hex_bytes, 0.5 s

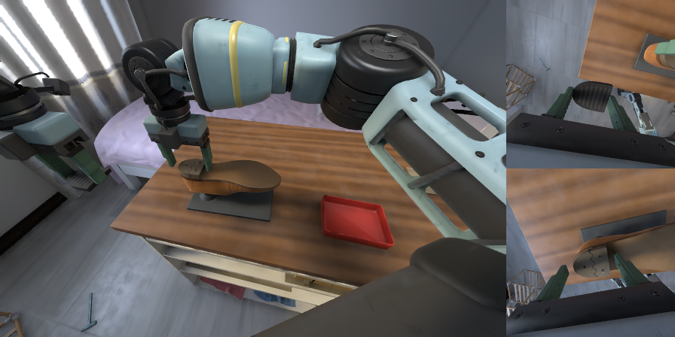R -154 285 305, -1 100 -1, 99 1 -15, 85. L -330 241 225, 2 100 1, 99 -2 -17, 62. Base. Head -18 45. Camera 417, 0 71 71, 100 0 0

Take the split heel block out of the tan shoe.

7FC7FE82D80080080097D80080080080080080086B800800800800800
